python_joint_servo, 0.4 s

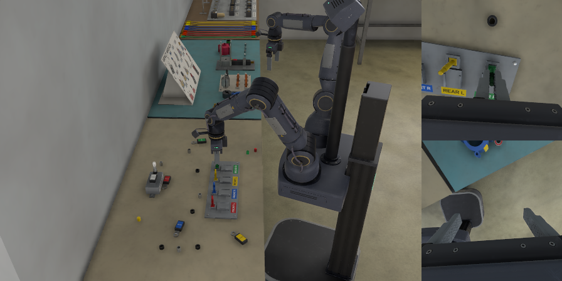R joints -12 3 -27 89 -18 83 -14, 377 -389 246, 0 0 -100, 0 -100 0, 110. L joints 14 22 16 113 -33 52 48, 408 239 56, 0 -1 -100, 43 -90 0, 8. Torso joints 498. Base. Camera -231 1576 1177, 37 -74 -57, -90 -43 -3
right.servo_j([-0.204, 0.044, -0.472, 1.562, -0.320, 1.452, -0.241])
right.gripper.move(0.110)
left.servo_j([0.246, 0.382, 0.279, 1.966, -0.583, 0.902, 0.846])
left.gripper.move(0.008)
torso.move(0.498)
base.move(0.000, 0.000, 0.000)

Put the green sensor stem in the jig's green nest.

left.servo_j([0.246, 0.388, 0.275, 1.969, -0.587, 0.893, 0.849])
left.gripper.move(0.007)
